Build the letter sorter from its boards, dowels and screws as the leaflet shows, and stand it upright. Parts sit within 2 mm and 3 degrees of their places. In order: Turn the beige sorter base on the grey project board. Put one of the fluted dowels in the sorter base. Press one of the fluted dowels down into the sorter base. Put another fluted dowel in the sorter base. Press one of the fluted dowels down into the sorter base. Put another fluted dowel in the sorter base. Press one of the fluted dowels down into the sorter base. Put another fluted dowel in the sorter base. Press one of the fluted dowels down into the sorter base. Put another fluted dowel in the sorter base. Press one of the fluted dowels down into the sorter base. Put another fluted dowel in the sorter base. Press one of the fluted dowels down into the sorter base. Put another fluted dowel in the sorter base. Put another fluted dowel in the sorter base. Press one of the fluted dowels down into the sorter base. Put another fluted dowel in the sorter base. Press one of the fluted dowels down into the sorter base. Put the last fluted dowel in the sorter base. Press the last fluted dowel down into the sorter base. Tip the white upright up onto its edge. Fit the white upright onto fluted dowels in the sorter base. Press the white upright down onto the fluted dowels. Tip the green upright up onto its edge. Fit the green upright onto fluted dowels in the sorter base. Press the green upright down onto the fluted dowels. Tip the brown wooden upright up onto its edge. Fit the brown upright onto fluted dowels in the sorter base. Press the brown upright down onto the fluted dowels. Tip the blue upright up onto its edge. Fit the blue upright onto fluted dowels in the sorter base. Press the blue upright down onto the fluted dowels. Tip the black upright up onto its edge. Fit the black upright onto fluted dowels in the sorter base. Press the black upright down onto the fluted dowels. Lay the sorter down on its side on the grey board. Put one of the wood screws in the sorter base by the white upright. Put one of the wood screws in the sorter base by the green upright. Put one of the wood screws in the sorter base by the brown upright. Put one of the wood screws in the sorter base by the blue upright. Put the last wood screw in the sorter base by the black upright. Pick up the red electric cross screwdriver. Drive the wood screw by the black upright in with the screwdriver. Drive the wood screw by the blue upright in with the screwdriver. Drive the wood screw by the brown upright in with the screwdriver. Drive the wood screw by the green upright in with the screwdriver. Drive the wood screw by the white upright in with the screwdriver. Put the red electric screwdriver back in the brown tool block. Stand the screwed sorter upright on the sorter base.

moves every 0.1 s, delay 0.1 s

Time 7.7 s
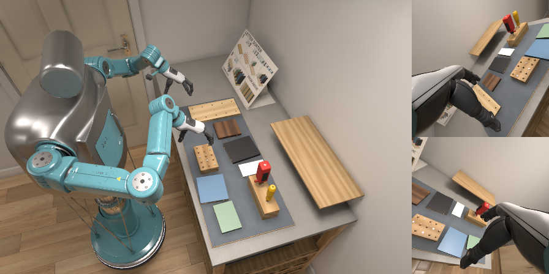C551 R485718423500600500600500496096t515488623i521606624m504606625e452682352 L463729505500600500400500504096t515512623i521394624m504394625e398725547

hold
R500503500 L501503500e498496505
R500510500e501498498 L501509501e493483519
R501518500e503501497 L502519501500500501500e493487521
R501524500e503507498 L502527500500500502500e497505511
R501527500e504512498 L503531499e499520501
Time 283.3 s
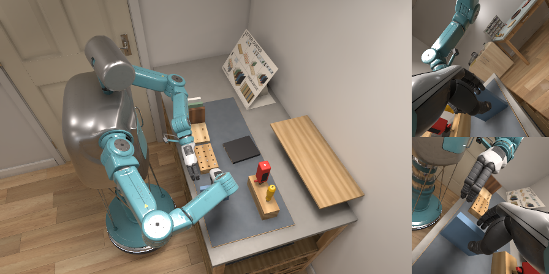C551 R506769401500600500484500599043t515518624i521576625m504576625e458713333 L482763412519594472475532591030t515476624i521431625m504430625e457732519

hold
Rt500502500i500497500m500497500
Rt500504500i500495500m500495500
Rt500504500m500495500
Rt500504500i500495500m500495500
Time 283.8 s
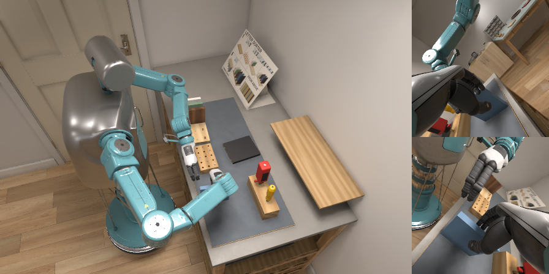C551 R506769401500600500484500599037t515520624i521573625m504573625e458713333 L482763412519594472475532591030t515476624i521431625m504430625e457732519

Rt500503500i500495500m500495500
Rt500503500i500495500m500495500
Rt500504500i500495500m500495500
Ri500495500m500495500
Rt500504500i500495500m500495500
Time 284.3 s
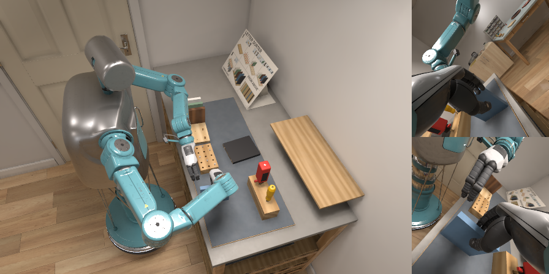C551 R506769401500600500484500599025t516525624i521565625m504565625e458713333 L482763412519594472475532591030t515476624i521431625m504430625e457732519

Rt500504500i500495500m500495500
Rt499504500i500495500m500495500
Rt499504500i500495500m500495500
Rt500504500m500497500
Rt500504499i500498499m500499499
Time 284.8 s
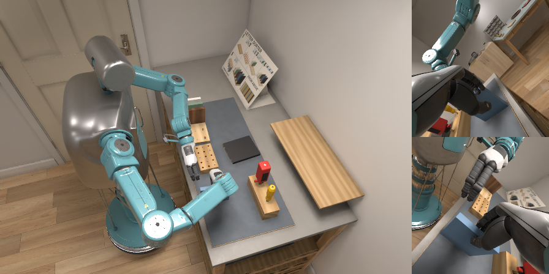C551 R506769401500600500484500599014t515529625i521558626m504558626e458713333 L482763412519594472475532591030t515476624i521431625m504430625e457732519

Rt501512496i500493497m500497498
Rt502520493i499489495m500494497
Rt502520493i499488495
Ri499487495m501492497
hold
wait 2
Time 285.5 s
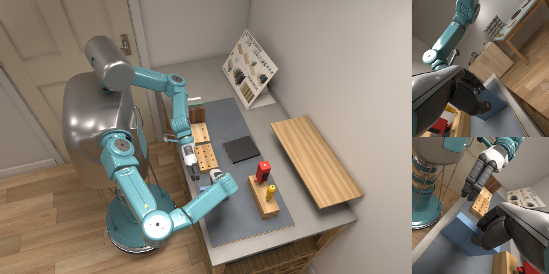C551 R506769401500600500484500599011t515532624i521557625m505558625e458713333 L482763412519594472475532591030t515476624i521431625m504430625e457732519

hold
hold
hold
hold
R500496500 L502500507501500500500
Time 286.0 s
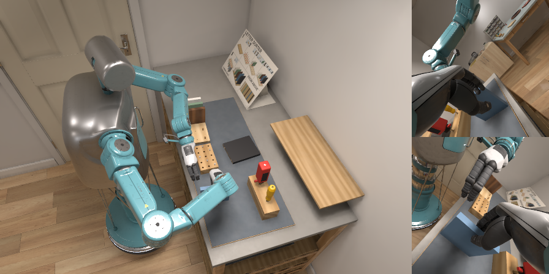C551 R506769401500600500484500599011t515532624i521557625m505557625e458713333 L482763412519594472475532591030t515476624i521431625m504430625e457732519

R500492501 L505501516
R498485507 L510501530502501500500
R497479515e506494503 L513501540502502500500
R494475527 L515502547503502500500
R491475538499499500500 L516502550503503500500
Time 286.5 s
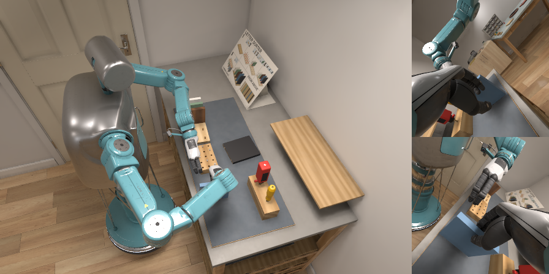C551 R505764404500600500484500599011t515532624i521557625m505558625e459712333 L486764424519595474476530592030t515476624i521431625m504430625e457729529

R489476545 L517502552503503500500
R489476549 L517502552503502500500
R488479551 L516502551504502501500
R487484552501499500500 L516502551504502501500
R487490553e528501533 L517502552504502500500
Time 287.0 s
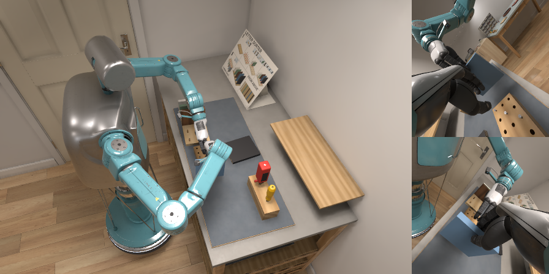C551 R499751427500600499483501599011t515532624i521557625m505558625e471713343 L494765451518596479480525595030t515476624i521431625m504430625e451723549

R487495554e528500538 L517502552503502500500
R487498555e526501541 L516502551503503500500
R487499554 L516502551504503500500
R487499554 L517502551504502500500
R487501555501499500500 L517503551504502500500
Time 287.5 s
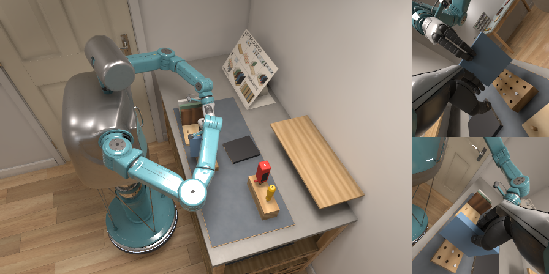C551 R493749456500600499482501598011t515532624i521557625m505558625e486714364 L503766478518597484484519597030t515476624i521431625m504430625e443721560

R487503555 L517502551504502500500
R487504555e511500551 L516502551503502500500e495495507
R487506554500500500500e507499552 L515502549503502500500
R487508553e503501551 L514501545503502499500
R489510547e499503545 L511501533503502500500
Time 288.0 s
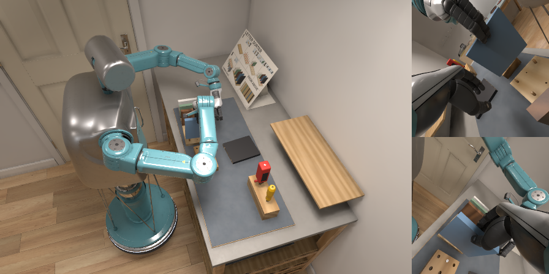C551 R486751485500600499481501598011t515532624i521557625m505558625e493715391 L512767505517598488488514598030t515476624i521431625m504430625e440720565

R491510538501499499500 L507501522
R494511524 L504500510
R497512513
R500511504
R500507501
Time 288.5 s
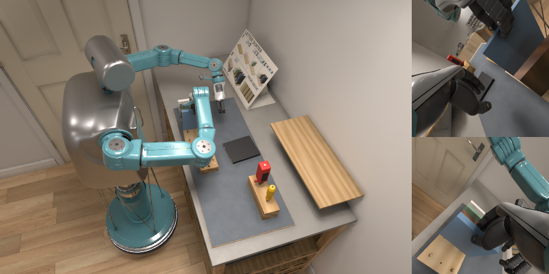C551 R481757502500600499480501598011t515532624i521557625m505558625e492717408 L515767516517598490490512599030t515476624i521431625m504430625e441719564

R500503500
hold
hold
hold
Rm500492496
R500499500500499499500
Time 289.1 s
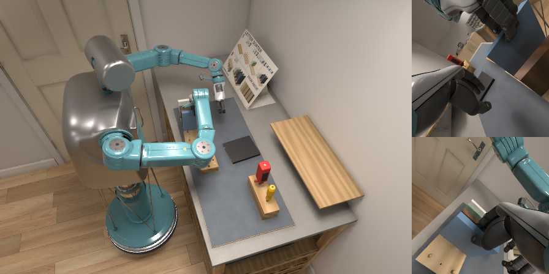C551 R481759502500600500480500598011t515532624i521557625m505558625e491718408 L516767516517598491490511599030t515476624i521431625m504430625e441719564

R500500500501499499500
R499500501501499499500
hold
hold
hold
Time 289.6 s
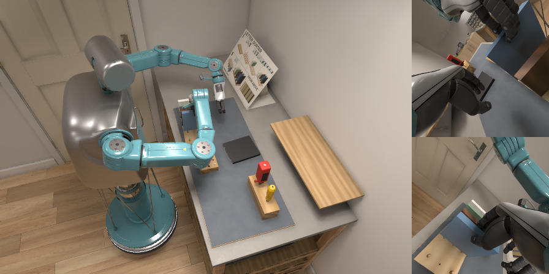C551 R481759503502600501479500598011t516532624i521557625m505557625e491718408 L516767516517598491490511599030t515476624i521431625m504430625e441719564

R500500500
R500502500
R500504500499499500500
R500505500
R500506500
R500507500
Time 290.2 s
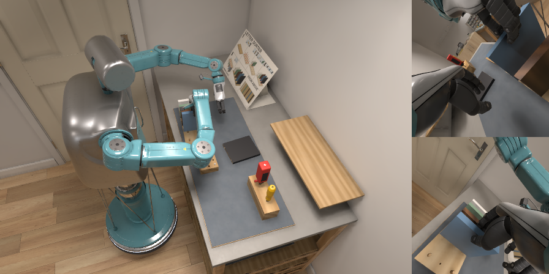C551 R481760503502600500478501598011t516532624i521557625m505557625e491719409 L516767516517598491490511599030t515476624i521431625m504430625e441719564

R500506500
R500507499
hold
hold
hold
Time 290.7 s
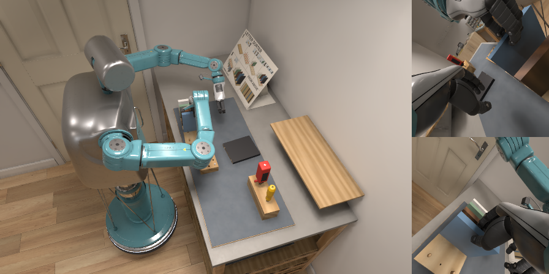C551 R481762503502600500478500598010t516532624i521557625m505557625e491720409 L515767516517598491490511599030t515476624i521431625m504430625e441719564

R500503499t501510497i500494498m500496498
R500501500500500500500t500500501i500499500m500499500 L500499500
R500500500t500499500i500501500m500501500 L498493500501501500500
R500499499t500499500i500502500m500502500 L494485499501502501500
R500494499t500499499i500502500m500503500 L487474496502503502500
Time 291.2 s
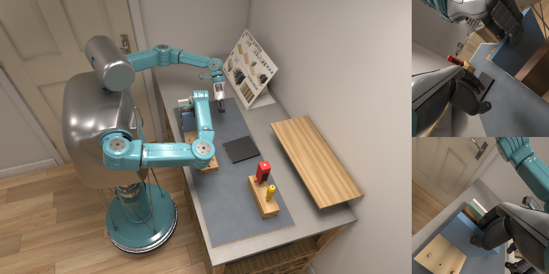C551 R481762503502600500478500598014t515529624i521558625m505558625e491720409 L515765516517598491491510599030t515476624i521431625m504430625e440719564

R500487500t500498500i500503500m500503500 L481468494503504504500
R500484500t500493500i500509500m500509500 L473469492504507506500
R499485500t500495500 L466477490504509507500
R497490497t500498500m500506500 L464489490504509508500e496489506
R493496494 L467500490504508508500
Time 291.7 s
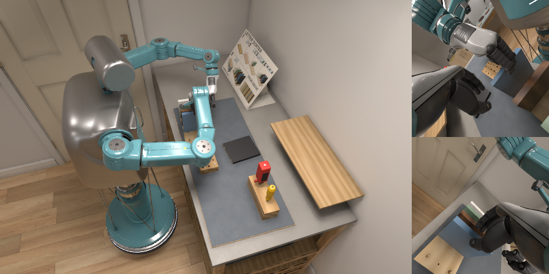C551 R481755503502600501478500598029t515524624i521568625m504568625e492717409 L501752512508600496501504600030t515476624i521431625m504430625e438712568

R489499489500501501500i500501500 L476507493503506506500
R485500486500502501500e502498487 L486510496502504503500
R484501485499502501500 L494509498
R485501486 L499506499
R490502491500501501500 L500504500
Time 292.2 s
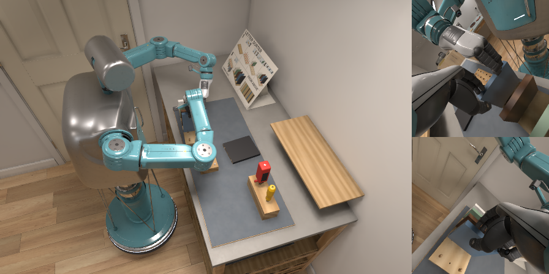C551 R474755496501600500480500598029t515525624i521569625m504569625e492716404 L492755510501600500509500600030t515476624i521431625m504430625e437711570

R495503495
R498506498 L500504501
R499509499 L500508501
R500511499 L500510501
R501514499 L501514501i500500501
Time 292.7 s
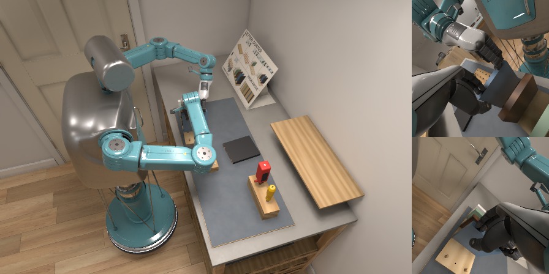C551 R472757494500600501481499598029t515525624i521569625m504569625e492718401 L492757510501600500509500600030t515476624i521431625m504431625e437712570

R501516499 L501516502
R501518499 L501518502m500499501
R501520498i501502501m499502500 L501520503i500497502
R501521498m499502501 L501522504m499498501
R501520497i501504502m499503501 L501521504
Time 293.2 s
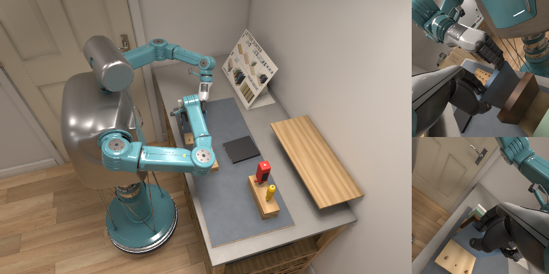C551 R472759495500600504481497598028t515525624i521567624m504568624e492720400 L492759509501600498509502600028t515476624i521434624m504432625e437714569

Li500494502m499497502
Ri501505502 Lm500497502
Ri501505503m500503502 Li500493502
Ri502506503 Li500492503m500496502
R501519497m501503502 L501520505i500491503
R501521498i502507502m501503501 L501521505i500490503
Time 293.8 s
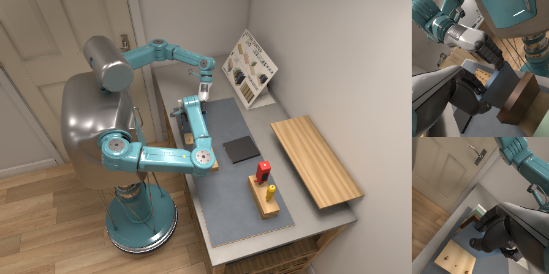C551 R472759495500600504481496598028t515525624i521567625m504569625e492721400 L492759509501600497509503600028t515476624i521434625m504432625e436714569

R501523498 L501523504i500490502m500496502
R501524497i501508502 L501525504i500490502
R501524497i501509502m500504501 Li500489502m500496502
Ri501510502 L501524505i500488502
Lm500495502
